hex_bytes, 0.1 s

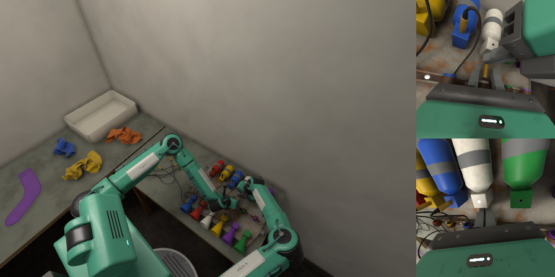R 202 1114 526, -25 95 18, 78 31 -54, 2. L 178 1111 500, 57 70 44, 79 -31 -53, 26. Base. Camera 1145, 1 76 66, 100 -1 0

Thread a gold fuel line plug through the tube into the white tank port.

800800800800800800FFF7FD7FB802800800800FFF800800800
